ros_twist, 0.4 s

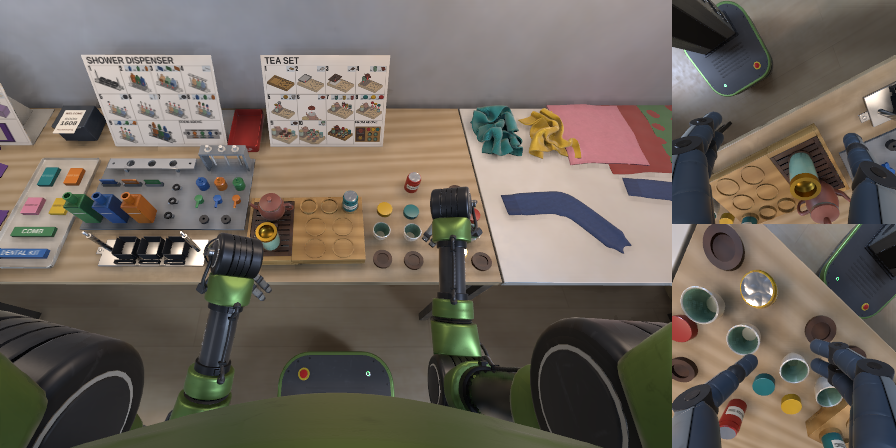R 486 -291 912, 0 1 -100, -69 73 1, 57, tips 0 -38 145, 12 36 146, -12 36 146. L 341 231 967, 0 0 -100, 57 82 0, 126, tips 0 75 145, 12 -74 146, -12 -74 146. Base. Head 0 62. Camera 96 0 1694, 47 0 -88, 0 -100 0

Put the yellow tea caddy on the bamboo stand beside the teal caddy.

right_twist: {linear: {x: -0.065, y: -0.120, z: -0.019}, angular: {x: 0.00, y: 0.00, z: -0.10}}
right_gripper: {position: 0.057}
right_thumb: {thumb_x: 0.000, thumb_y: 0.000, thumb_z: 0.000}
right_index: {index_x: 0.000, index_y: 0.000, index_z: 0.000}
right_middle: {middle_x: 0.000, middle_y: 0.000, middle_z: 0.000}
left_twist: {linear: {x: 0.000, y: -0.001, z: 0.000}, angular: {x: 0.00, y: 0.00, z: 0.00}}
left_gripper: {position: 0.126}
left_thumb: {thumb_x: 0.000, thumb_y: 0.000, thumb_z: 0.000}
left_index: {index_x: 0.000, index_y: 0.000, index_z: 0.000}
left_middle: {middle_x: 0.000, middle_y: 0.000, middle_z: 0.000}
cmd_vel: {linear: {x: 0.000, y: 0.000}, angular: {z: 0.000}}
head: {pan: 0.00, tilt: 0.00}
